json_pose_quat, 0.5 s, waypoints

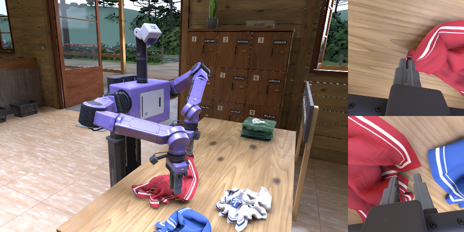R 543 -332 870, -1 0 -100, 88 -48 -1, 27. L 443 -86 903, 0 0 -100, 22 -98 0, 2. Base. Camera 1024 -1007 1414, -57 77 -29, 80 60 2
{"right": {"position": [0.543, -0.332, 0.870], "rotation": [0.002, -0.861, -0.508, 0.002], "gripper": 0.027}, "left": {"position": [0.443, -0.086, 0.903], "rotation": [0.001, -0.994, -0.108, 0.000], "gripper": 0.002}, "base": [0.000, 0.000, 0.000]}

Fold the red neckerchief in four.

{"right": {"position": [0.566, -0.313, 0.862], "rotation": [0.000, -0.929, -0.370, 0.001]}, "left": {"rotation": [0.000, -0.979, -0.202, 0.000], "gripper": 0.000}, "base": [0.000, 0.000, 0.001]}
